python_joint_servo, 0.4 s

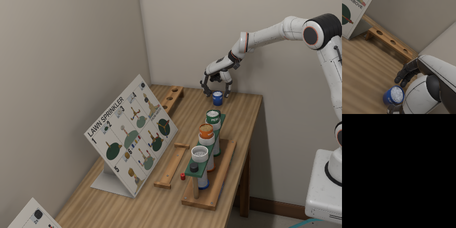R joints 37 29 91 27 41 -74, 658 -324 60, -1 0 -100, 100 0 -1, 60, tips 21 26 177, 34 107 178, 9 107 178, -14 58 94, -31 55 85. Torso joints 431. Base. Camera 147 1163 1046, 38 -73 -57, -91 -40 -9
arm.servo_j([0.638, 0.499, 1.593, 0.477, 0.717, -1.289])
arm.gripper.move(0.060)
arm.move_thumb(0.021, 0.026, 0.177)
arm.move_index(0.034, 0.107, 0.178)
arm.move_middle(0.009, 0.107, 0.178)
arm.move_ring(-0.014, 0.058, 0.094)
arm.move_little(-0.031, 0.055, 0.085)
torso.move(0.431)
base.move(0.000, 0.000, 0.000)

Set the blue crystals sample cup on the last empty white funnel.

arm.servo_j([0.639, 0.505, 1.605, 0.502, 0.698, -1.308])
arm.move_ring(-0.014, 0.058, 0.093)
arm.move_little(-0.030, 0.055, 0.085)
